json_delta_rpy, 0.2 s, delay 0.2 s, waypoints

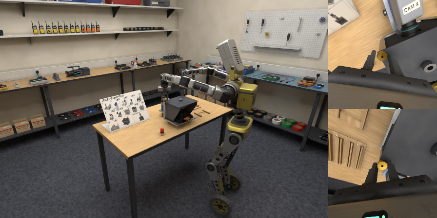R 521 -34 236, 0 0 -100, -31 95 0, 27. L 588 178 235, -1 0 -100, -82 -57 1, 37. Base. Camera -322 1621 874, 49 -77 -39, -84 -53 -1

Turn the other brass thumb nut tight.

{"right": {"position": {"x": -0.3, "y": -0.1, "z": 0.5}, "rotation": {"roll": -0.1, "pitch": -0.2, "yaw": -45.2}, "grip": 0.00}, "left": {"position": {"x": -0.2, "y": -0.3, "z": 0.8}, "rotation": {"roll": 0.1, "pitch": 0.0, "yaw": -48.0}, "grip": 0.00}, "base": {"forward": -0.4, "left": 0.1, "turn_left": 0.0}}
